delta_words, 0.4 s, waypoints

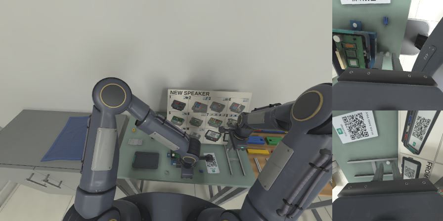R 338 654 339, 0 100 0, 6 0 100, 23. L 87 668 223, 0 100 1, -7 1 -100, 23. Base. Camera 695, 0 73 68, 100 0 0

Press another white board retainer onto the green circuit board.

R right 0 L left 2 down 11 tipaway 0 B500500500
